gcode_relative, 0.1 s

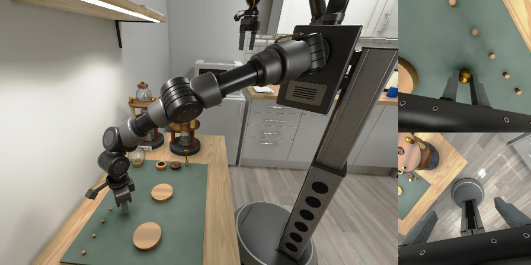R 385 -38 1327, 0 0 -100, 0 -100 0, 110. L 442 699 796, 0 0 -100, 94 -34 0, 22. Base. Camera -37 895 1361, 53 -71 -47, -79 -61 3

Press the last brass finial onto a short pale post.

T2 G91 G1 X-0.1 Y0.1 Z0.8 A0.0 B0.0 C0.0 S13.7
